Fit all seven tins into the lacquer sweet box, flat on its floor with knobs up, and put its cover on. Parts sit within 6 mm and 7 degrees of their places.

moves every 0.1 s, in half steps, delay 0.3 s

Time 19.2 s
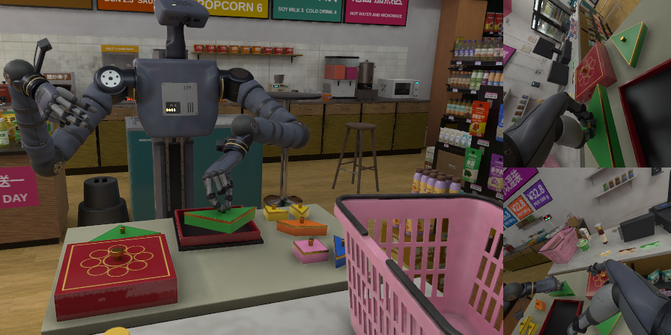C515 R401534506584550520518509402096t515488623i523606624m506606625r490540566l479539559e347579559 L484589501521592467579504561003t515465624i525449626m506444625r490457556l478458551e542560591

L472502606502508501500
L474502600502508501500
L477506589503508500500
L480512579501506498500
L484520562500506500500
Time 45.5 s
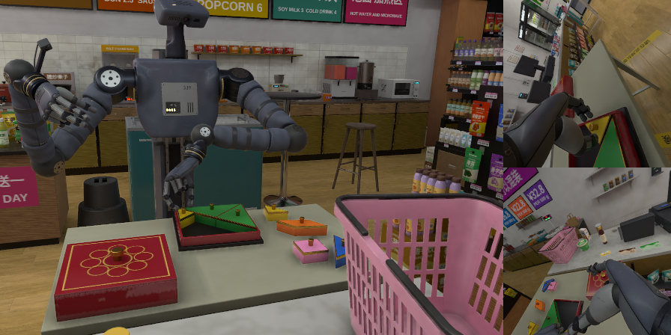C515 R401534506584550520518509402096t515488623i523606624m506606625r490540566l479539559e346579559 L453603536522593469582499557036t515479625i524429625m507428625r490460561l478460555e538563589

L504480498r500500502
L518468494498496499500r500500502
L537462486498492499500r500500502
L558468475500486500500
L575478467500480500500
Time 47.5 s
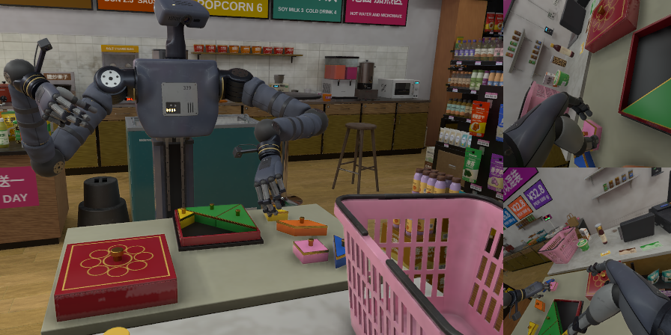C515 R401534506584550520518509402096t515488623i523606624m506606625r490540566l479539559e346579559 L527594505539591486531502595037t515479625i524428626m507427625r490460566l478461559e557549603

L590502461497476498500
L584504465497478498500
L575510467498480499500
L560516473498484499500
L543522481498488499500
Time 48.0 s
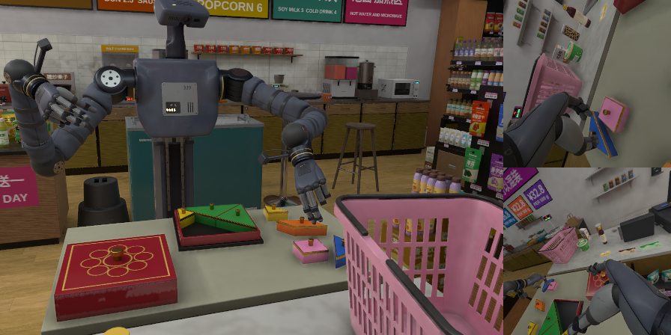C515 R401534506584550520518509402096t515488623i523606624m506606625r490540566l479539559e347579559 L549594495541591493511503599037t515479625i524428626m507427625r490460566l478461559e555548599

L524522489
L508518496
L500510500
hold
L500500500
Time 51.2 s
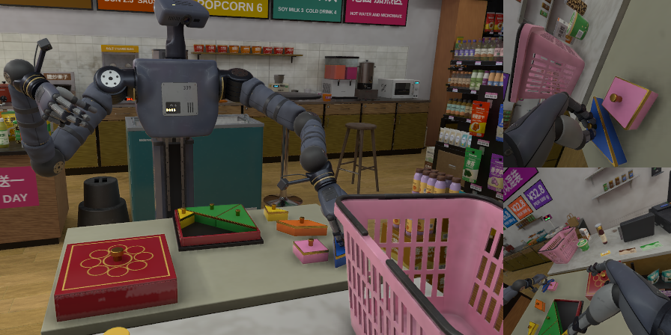C515 R401534506584550520518509402096t515488623i523606624m506606625r490540566l479539559e346579559 L561607490542591497500503600005t515466624i525447626m507446625r490460559l479460554e551552595

L468430508500520500500r499499499l500499499
L453446511500528500500
L443464514500534500500
L436480516500538500500i497510496r500498499l500499499e516488518
L436492516500538500500
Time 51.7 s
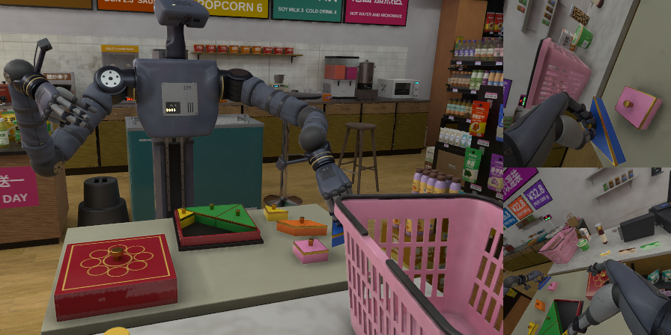C515 R401534506584550520518509402096t515488623i523606624m506606625r490540566l479539559e346579559 L557591491542591492510504599005t515466624i524447626m506446625r490459557l478459552e555546598

L436498516500538500500
L438500517502538501500
L439498515500538503500
L438500514499536502500
L438500514500536500500
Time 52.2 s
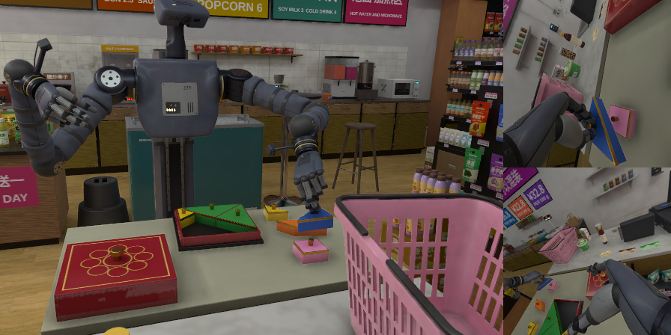C515 R401534506584550520518509402096t515488623i523606624m506606625r490540566l479539559e346579559 L538588495536590477546504589005t515466624i524447626m506446625r490457556l478458551e558545602

L438498514500538500500
L438498514500538500500
L438500514500538500500
L438500514502538501500
L438498514502538501500
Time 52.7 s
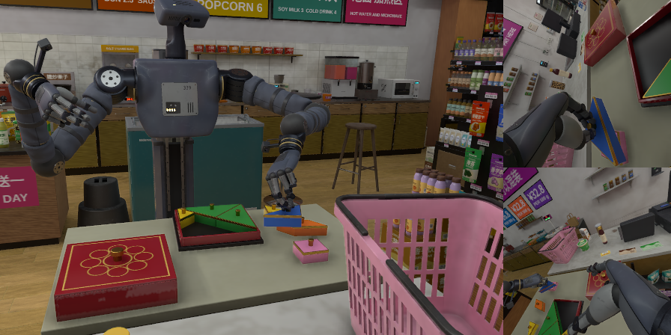C515 R401534506584550520518509402096t515488623i523606624m506606625r490540566l479539559e347579559 L521588498526590466574504567005t515466624i524447626m506446625r490457556l478458551e558545602

L438498514500538500500e491500485
L439498515500538500500e490500484
L440498514500538500500e485504480
L439500513500538500500e482506478
L439500513500538500500
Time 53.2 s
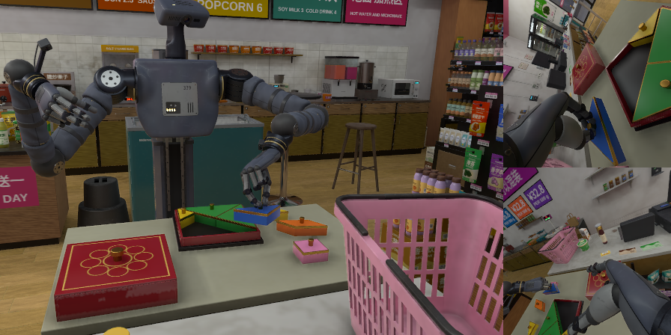C515 R401534506584550520518509402096t515488623i523606624m506606625r490540566l479539559e346579559 L504587502513590459593503538005t515466624i524447626m506446625r490457556l478458551e556546599

L438498514500538500500
L438500514500536500500
L439500513502536501500
L439500513502538501500
L439500513500538500500
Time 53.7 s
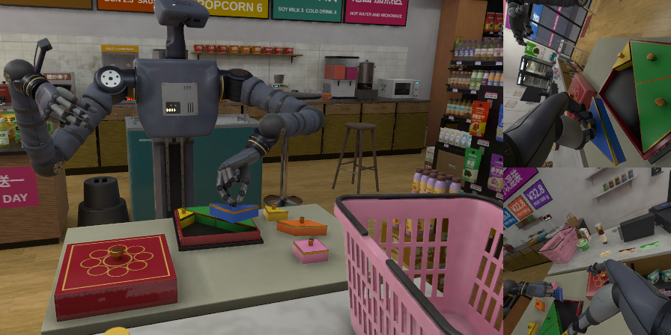C515 R401534506584550520518509402096t515488623i523606624m506606625r490540566l479539559e346579559 L486588505499590457600503504005t515466624i524447626m506446625r490457556l478458551e550548592

L442506512500536500500
L448510510500532500500
L458518508500524500500
L469526506500518500500m499506497
L483526505500510500500
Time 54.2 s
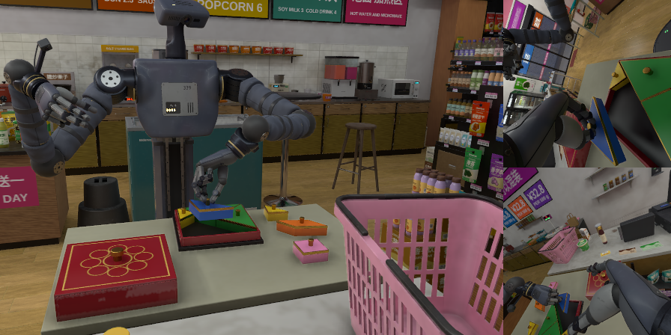C515 R401534506584550520518509402096t515488623i523606624m506606625r490540566l479539559e346579559 L472588508485590460596504473005t515466624i524447626m506446625r490457556l478458551e541551584

L496520502
L500510500
hold
hold
hold
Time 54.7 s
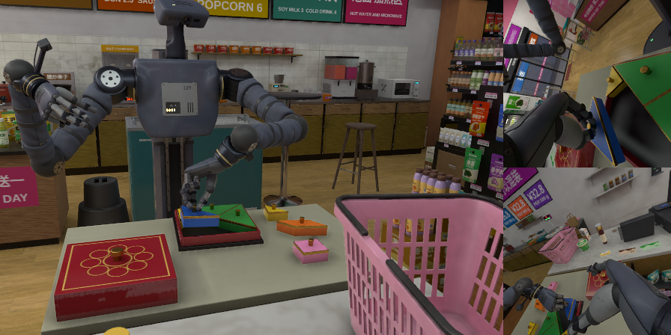C515 R401534506584550520518509402096t515488623i523606624m506606625r490540566l479539559e346579559 L466594509481590462593504463005t515466624i524447626m505446625r490457556l478458551e537553582

L502498501
Le504494501
hold
hold
L500500500
L500502500501500498500
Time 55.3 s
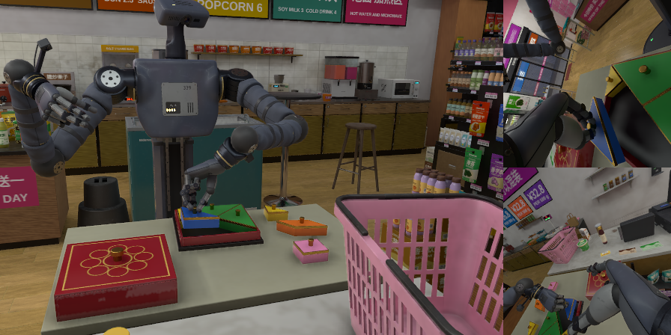C515 R401534506584550520518509402096t515488623i523606624m506606625r490540566l479539559e346579559 L466594509481590462593504463005t515466624i524447626m505446625r490457556l478458551e537553582

L500506500502500497500
L500506500502500497500
L500506500502500497500
L502504501502500497500
L502504501504500498500
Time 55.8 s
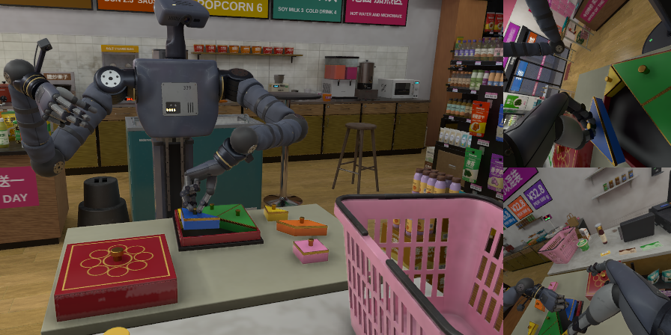C515 R401534506584550520518509402096t515488623i523606624m506606625r490540566l479539559e347579559 L466596509483591463593503463005t515466624i524447626m505446625r490457556l478458551e537553582

L500504500
L499508502501500498500
L499514502
L500522500
L500526500
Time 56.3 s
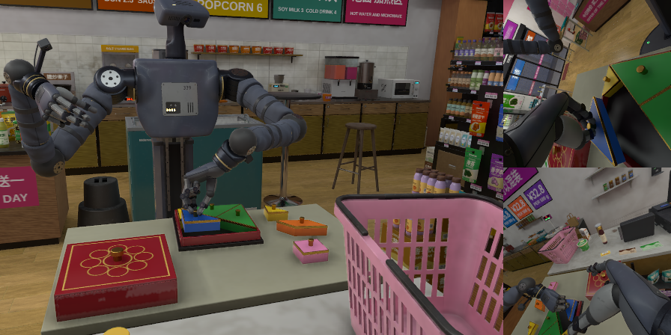C515 R401534506584550520518509402096t515488623i523606624m506606625r490540566l479539559e347579559 L466597509484592465593502463005t515466624i524447626m505446625r490457556l478458551e536553581

L498522496
L495518493
L495512493
L497508495
L498506496
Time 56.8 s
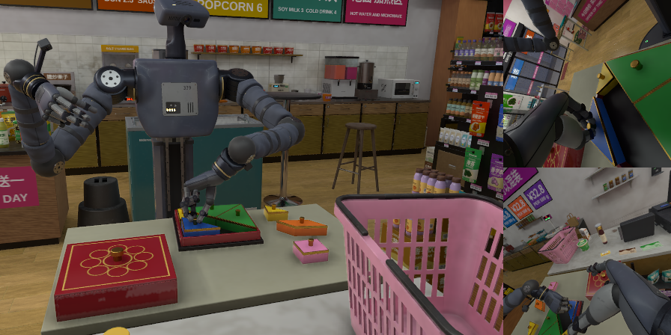C515 R401534506584550520518509402096t515488623i523606624m506606625r490540566l479539559e346579559 L466604508484592465593502463005t515466624i524447626m505446625r490457556l478458551e534555581

L498506499
hold
hold
Lt501482494i497511496m500505498
hold
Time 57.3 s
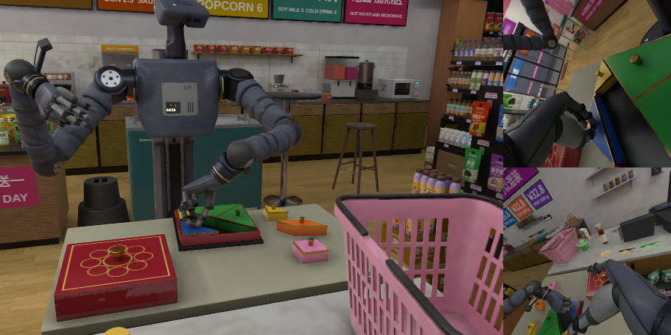C515 R401534506584550520518509402096t515488623i523606624m506606625r490540566l479539559e347579559 L465605508485592465593502463005t514466624i524447626m506446625r490457556l478458551e532556580

hold
Lt501491497i499505498m500503499
L498498499t501500500i501500500m500501500
L498496499t500501500i500498500m500499500
L500494500t500502500i500497500m500497500
L502492501t500503500i499496500m500496500
L502488501t500507500i500488500m500491500r500501502l500501501
Lt500512500i499481499m500485500r500503504l501502505
Lt500508500i500486499r500501505l500501503
Lr500501503l501502505
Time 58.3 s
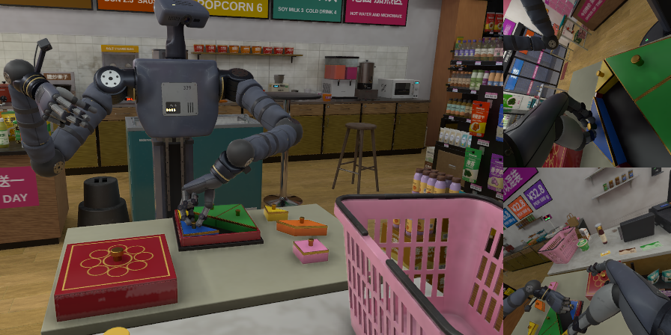C515 R401534506584550520518509402096t515488623i523606624m506606625r490540566l479539559e346579559 L465604508484592465593501463013t515470625i524443626m506442626r490457556l478458551e533555580

Li500499500m501498500r500500502l500500503
L500498503i500501500r500500502
L502490501r500500502l500500502
L504480501r500500502
L521468506500496500500r500500502e525480507
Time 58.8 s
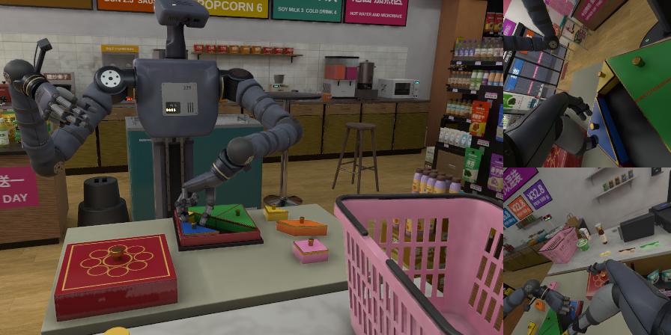C515 R401534506584550520518509402096t515488623i523606624m506606625r490540566l479539559e346579559 L465603508485592465593502463037t515479625i524427625m506428626r490459562l478460557e533555580

L544464512500492500500r500500502l501500501
L569470519499488502500r500500502
L585480525500486503500l501501501
L597490526502484501500r500501501
L601496527500484500500e558490562
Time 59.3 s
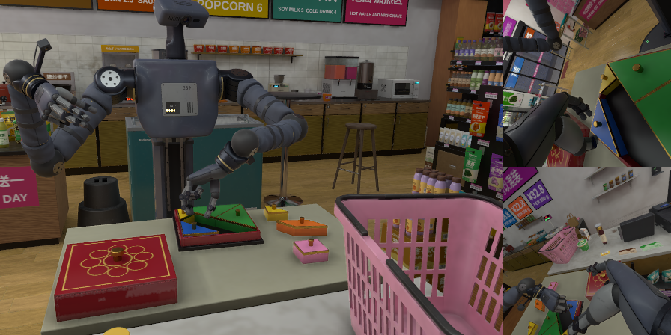C515 R401534506584550520518509402096t515488623i523606624m506606625r490540566l479539559e346579559 L472596510486592464594501466036t515479625i524428625m507428626r490459565l478460559e541552585

L603500528500484500500e556488565
L604500529500484500500e549490564
L606500531500482500500e543492565
L604500529502482501500e539488564
L603502528502484501500
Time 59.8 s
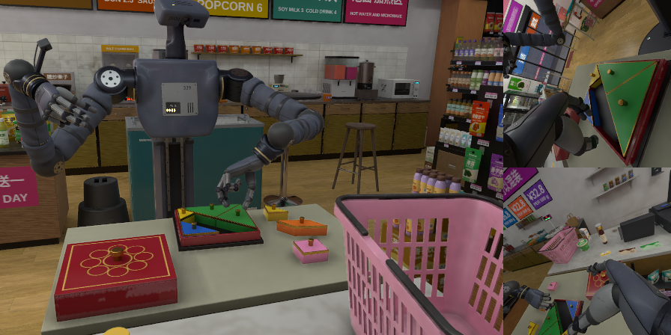C515 R401534506584550520518509402096t515488623i523606624m506606625r490540566l479539559e346579559 L498594517491592462598502481036t515479625i524428625m507428626r490460566l479461560e556550602

L600502526500484500500
L594506524500484500500
L584510523499486502500
L568518518500490500500
L550524514500492500500
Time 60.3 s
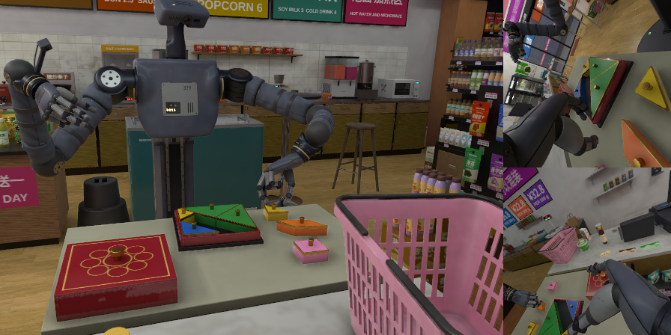C515 R401534506584550520518509402096t515488623i523606624m506606625r490540566l479539559e347579559 L526594524496592461600503497036t515479625i524428625m507428626r490460566l479461560e564547617

L528524507
L512520502
hold
L499504502
hold
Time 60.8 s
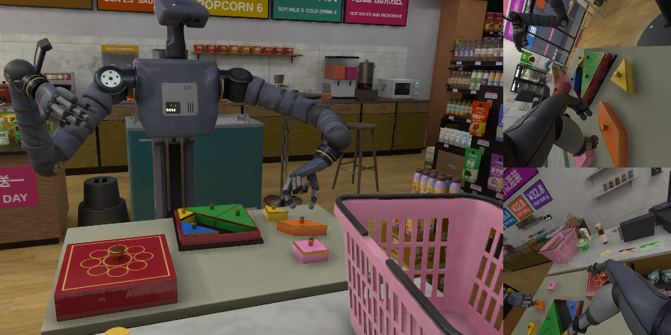C515 R401534506584550520518509402096t515488623i523606624m506606625r490540566l479539559e346579559 L540600528498592460600504504036t515479625i524428625m507428626r490460566l479461560e566549622

hold
hold
L500508500t500495500i500504500m500505500e501496498
L500516497t500494500i500505500
L500526497t500494500m500506500
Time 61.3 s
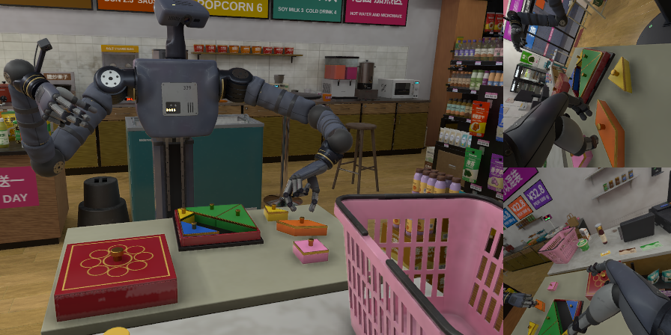C515 R401534506584550520518509402096t515488623i523606624m506606625r490540566l479539559e346579559 L540601528498592461600504504036t515479625i524428625m507428626r490460566l479461560e566549622

L498530499t500495500i500505500m500506500
L500526500t500495500i500505500m500506500
L500518500t500495500i500505500m500506500
Lt500495500i500505500m500506500
Lt500495500i500505500m500506500
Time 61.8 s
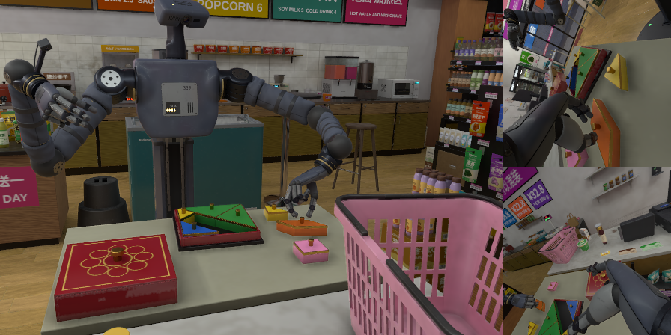C515 R401534506584550520518509402096t515488623i523606624m506606625r490540566l479539559e346579559 L540607528498592461600504504020t515471625i524435625m507437626r490460566l479461560e565551621

Li500505500m500506500
Lt500500499i500505500m500501499
L500502500t500500499i500505500
Li500505500
Li500506500
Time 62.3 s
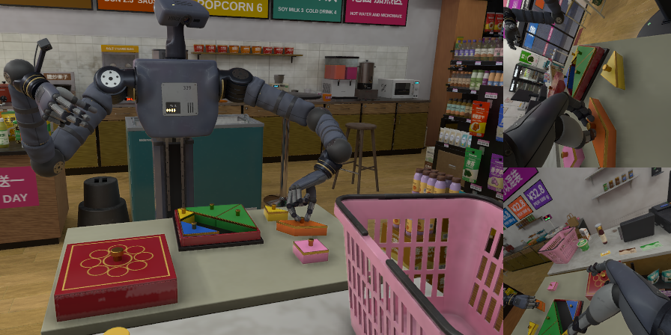C515 R401534506584550520518509402096t515488623i523606624m506606625r490540566l479539559e346579559 L540608528498592461600504504010t515467625i524442625m507443626r490460566l479461560e564551621

Lt501492498i499503499m499503499l500500499
Lt501485496i498504497m499506498r500500497l500500498
Lt502480493i498506496m499508496l501500497
L500500500t501486496i499505498m500505498r500500497
L499492502t501489497i499505498r500500497l501499497
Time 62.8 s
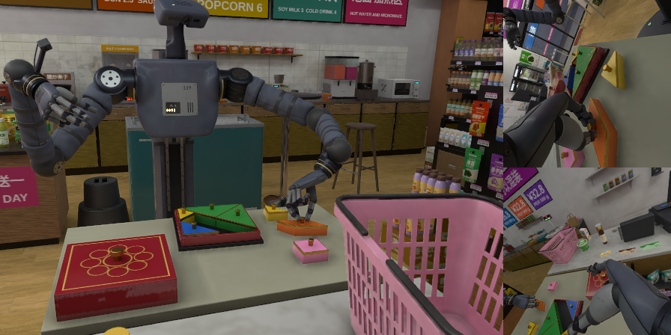C515 R401534506584550520518509402096t515488623i523606624m506606625r490540566l479539559e346579559 L540608528498592461600504504007t515467624i524446626m506444625r490460565l479461559e564551621

L500480500r500500497
L498460499500498500500r500500497l500500498
L496446499r500500497l500500498
L484436495t501488496l500500498
L467434489500498500500t501486496i499506498m500507497r500499498l500499498
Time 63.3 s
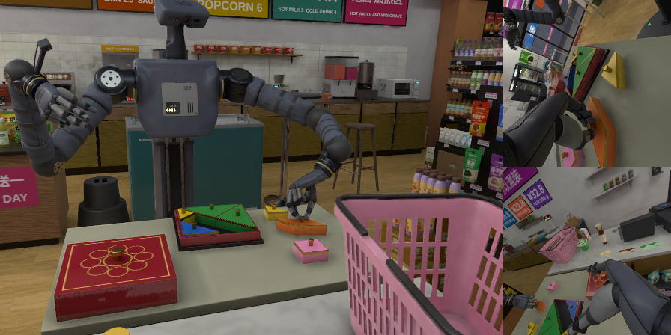C515 R402534506584550520518509402096t515488623i523606624m506606625r490540566l479539559e346579559 L540604528498592461600504504006t515466624i524446625m506444625r490460560l479461555e565550622

L447444483500496500500t501485495i498507497e503478487
L428460478500494500500t501484494m499508496r500499499l500499499
L413476474500492500500r499499499l500499499
L407486472500490500500
L404494472500490500500
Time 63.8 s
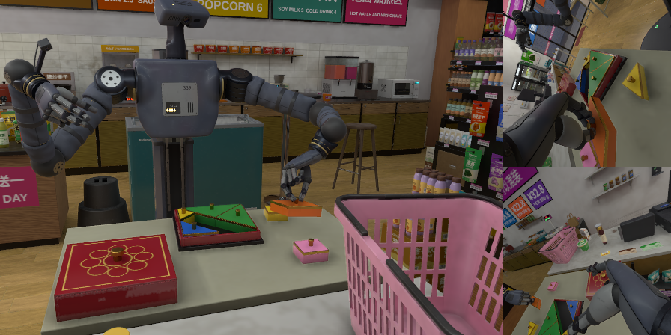C515 R401534506584550520518509402096t515488623i523606624m506606625r490540566l479539559e346579559 L529589524500592461600503507005t515465624i523446625m506444625r490459558l479460552e566545619

L404498472500492500500t501485495i499508497r500499499l500499499
L406502474500492500500e476502450
L413502474499492502500
L423506477499494502500
L434510480500494500500
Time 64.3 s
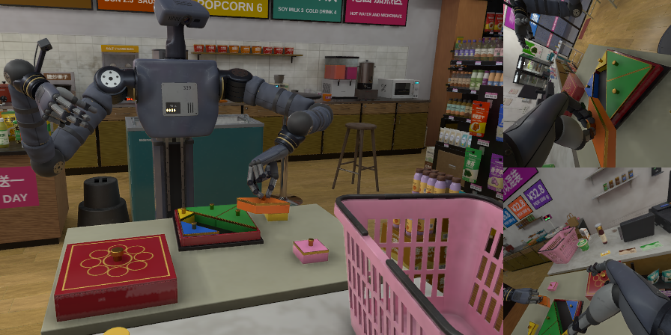C515 R401534506584550520518509402096t515488623i523606624m506606625r490540566l479539559e346579559 L504588517504592462599503516005t515465624i524446625m505444625r490458556l478458551e561546607

L450518486
L465526490500496500500
L483524496
L494518501
hold
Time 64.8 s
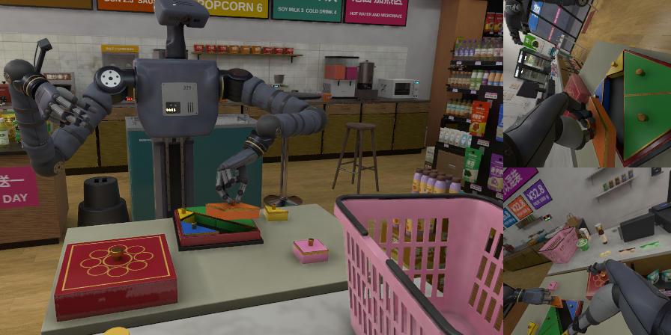C515 R401534506584550520518509402096t515488623i523606624m506606625r490540566l479539559e346579559 L488592512505592462598503521005t515465624i524446625m505444625r490458556l478458551e554549598

hold
hold
Lt500485495m500508496r500499500
hold
hold
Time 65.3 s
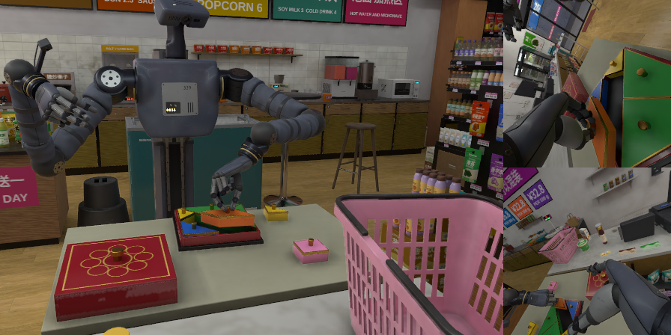C515 R401534506584550520518509402096t515488623i523606624m506606625r490540566l479539559e346579559 L487595512505592462598503521005t515465624i524446625m505444625r490458556l478458551e553550598

L500502500
L500504500498500499500
L502506501497498498500
L503506502498498496500
L500506503500498497500
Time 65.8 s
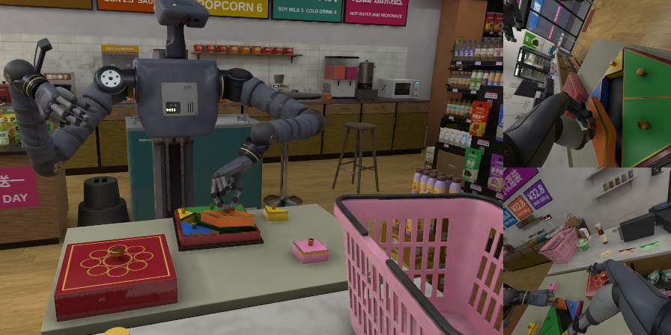C515 R401534506584550520518509402096t515488623i523606624m506606625r490540566l479539559e346579559 L487595512506592462598503521005t515465624i524446625m506444625r490457556l478458551e553551598

L499504502
L499510502
L500518500498500499500
L500526500
L500530500
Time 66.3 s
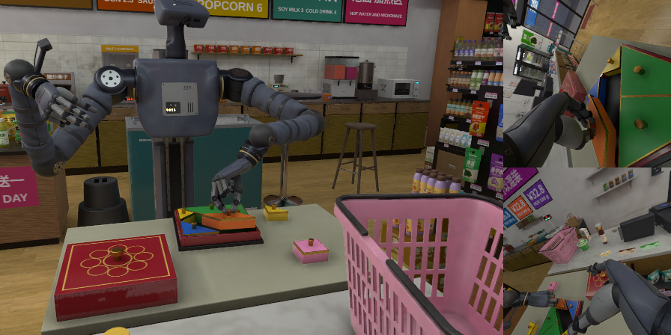C515 R401534506584550520518509402096t515488623i523606624m506606625r490540566l479539559e346579559 L488597512508592461597501522005t515465624i524446625m506444625r490457556l478458551e553551598

L501526498
L504516495
L502510497
L500506500
L500504500
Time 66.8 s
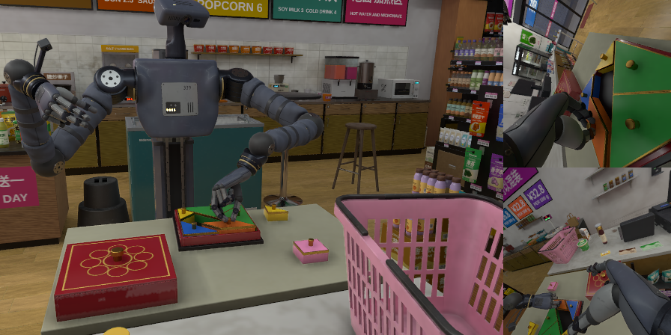C515 R401534506584550520518509402096t515488623i523606624m506606625r490540566l479539559e346579559 L488604512508591460597501523005t515465624i524446625m506444625r490457556l478458551e552554599

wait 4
Lt500492498i499503499m500504498
L500498500t501500500i500501500m500501500
L500496500t500501500i500498500m500498500
L502494501t500502500i500497500m500497500
L500490503t499503500i500496500m500496500e506490499
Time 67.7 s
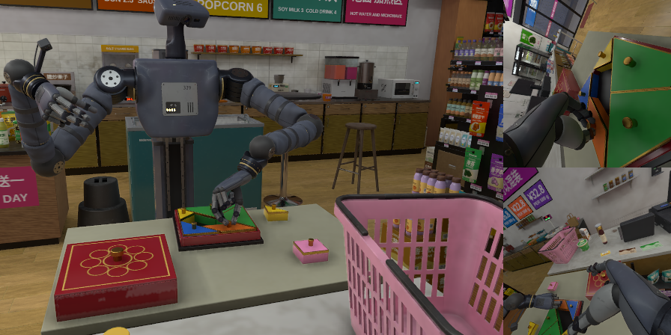C515 R401534506584550520518509402096t515488623i523606624m506606625r490540566l479539559e346579559 L488605512508591460597501523006t515466624i524446625m506444625r490457556l478458551e552555599

L500488503t500507500i501490500m500491500r500501502l500501501e506488499
L499492502t500511500i500485500m500487500r500501504l501503503
Lt500508500l500501504
L500500500t500505500i499493500r500501506l500501503
Ll501501505
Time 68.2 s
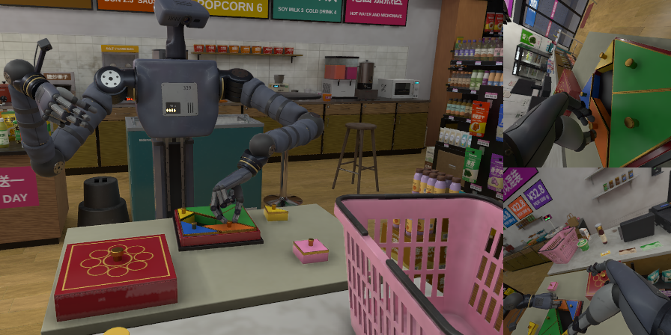C515 R401534506584550520518509402096t515488623i523606624m506606625r490540566l479539559e346579559 L488603512508591460597501523020t515472624i525438625m506436625r490458557l478459551e553553599

L502498501r500501505
L500490500r500500502l501500504
L504478498r500500502
L523468490500496500500l500500501
L545464482499492502500
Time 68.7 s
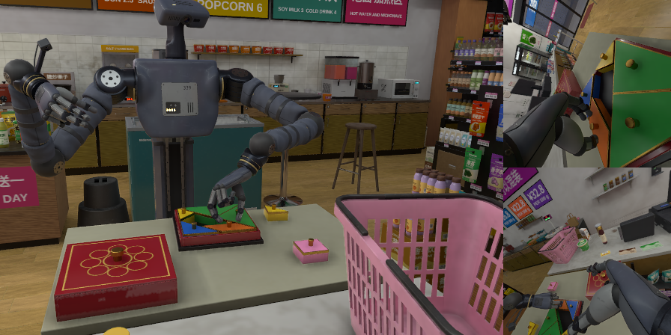C515 R401534506584550520518509402096t515488623i523606624m506606625r490540566l479539559e346579559 L488603512509591460597501523036t515479624i524428625m506428625r490460565l479461558e553553599

L568470472500488503500
L587480465499486502500
L598492460499484502500
L601498460500482500500
L601500460500482500500
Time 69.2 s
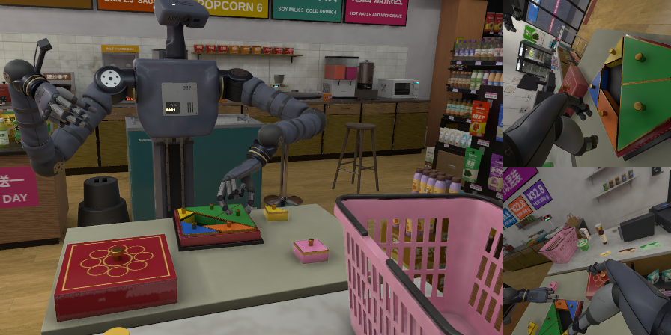C515 R401534506584550520518509402096t515488623i523606624m506606625r490540566l479539559e347579559 L500595507510591461596502529036t515479624i524428625m506428625r490459566l479461560e556549600

L599500459497482500500
L592504461497484500500e496494489
L584510465500486500500e491494483
L569516471500488500500e488500486
L553524478498490499500
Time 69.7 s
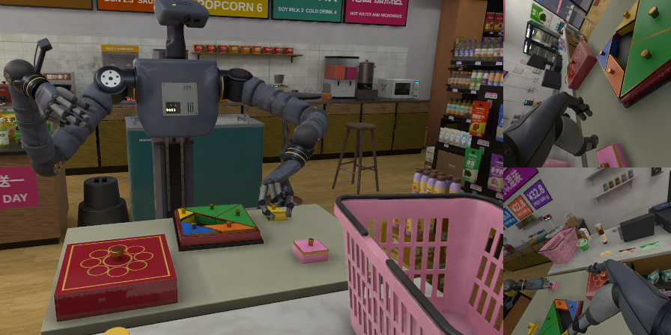C515 R401534506584550520518509402096t515488623i523606624m506606625r490540566l479539559e347579559 L526595497515591462590503544036t515479624i524428625m506428625r490459566l479461560e556548600

L530524488498494499500
L511520496
hold
L500504500
hold
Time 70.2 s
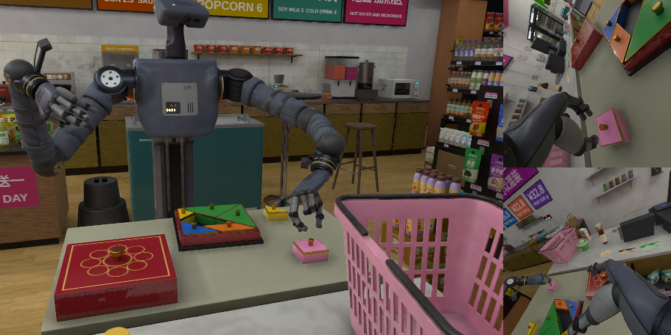C515 R401534506584550520518509402096t515488623i523606624m506606625r490540566l479539559e346579559 L541600491518591463586504551036t515479624i524428625m506428625r490459566l479461560e553549597

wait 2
L499508502t500495500i500505500m500504500
L497516500
L498526499t500495500i500505500m500504500
L500530497t500495500i500505500m500504500
L498526499t500496500i500505500m500504500
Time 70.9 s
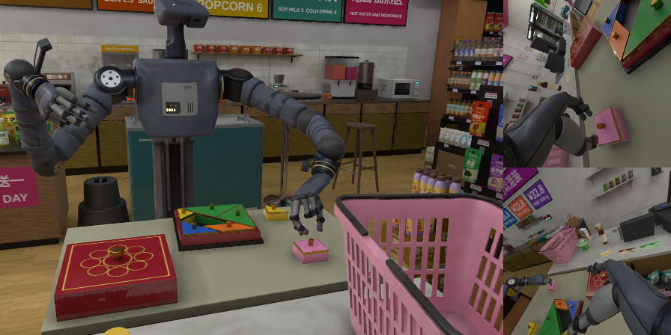C515 R401534506584550520518509402096t515488623i523606624m506606625r490540566l479539559e346579559 L541602491518591463586503551029t515475624i524432625m506431625r490459566l479461560e552550597

L500516500t500496500i500505500m500504500
L500508500t500496500i500505500m500504500
Lt500496500i500505500m500504500
Lt500495500i500505500m500504500
Lt500501500i500505500m500504500
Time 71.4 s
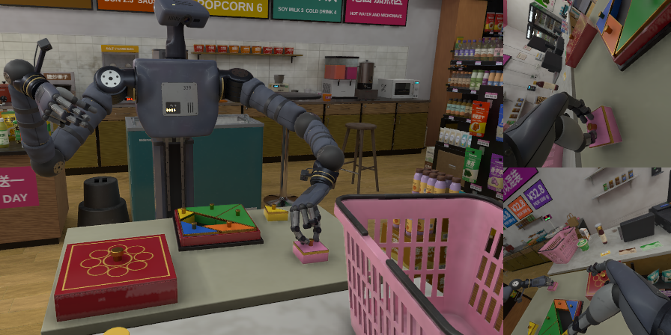C515 R401534506584550520518509402096t515488623i523606624m506606625r490540566l479539559e346579559 L541608490518591463586504551017t515469625i524439625m506437625r490459566l479461560e551553596

Li500505500m500504500
Lt500501499i500506500m500504500
Lm500504500
L502502501500500500500i500504499m500504500
Lt500499500i499501499m500504500
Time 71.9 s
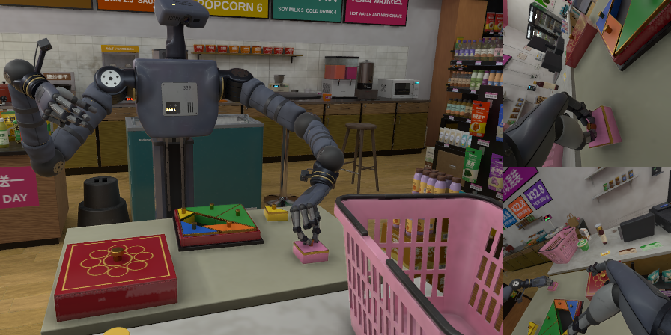C515 R401534506584550520518509402096t515488623i523606624m506606625r490540566l479539559e346579559 L540608490518591463586504551010t515470625i524446626m506443625r490459566l479461560e551553596

Lt500495499i499503499m500500499
Lt501488497i498505498m500502498r500500498l500500498
L500492500t502482495i498508497m500505497r500500497
L500480500t502482495i498509497m500507497l501500497
L498458499t501489497i499507498m500505498r500500497l501499497
